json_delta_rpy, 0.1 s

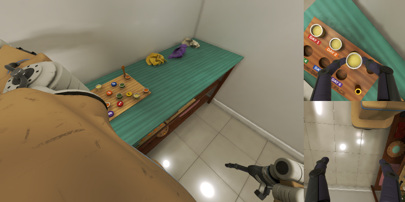R 407 -199 -23, 0 0 -100, 0 100 0, 126, tips 0 -74 146, 0 74 147. L -238 778 87, -20 18 -96, 67 75 0, 34, tips 0 25 146, 0 -26 146. Base. Head 48 51. Camera 67 60 597, 42 47 -78, 74 -67 0

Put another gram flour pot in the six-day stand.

{"left": {"position": {"x": -0.1, "y": 0.0, "z": -8.1}, "grip": 0.15}}
